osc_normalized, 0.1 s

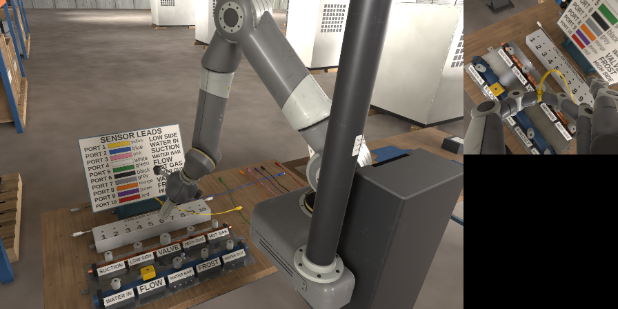R 517 249 231, 47 27 -84, 70 -69 17, 6, tips 0 -18 159, 30 95 177, 0 11 162, -30 95 177. Base. Camera -363 541 898, 76 -47 -45, -51 -86 3

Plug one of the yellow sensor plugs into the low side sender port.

[0.040, 0.101, -0.065, 0.103, -0.033, 0.005, 1.00, 0.000, 0.000, 0.000, 0.000, 0.000, 0.000, 0.000, 0.000, 0.000, 0.000, 0.000, 0.000, 0.000, 0.000, 0.000]
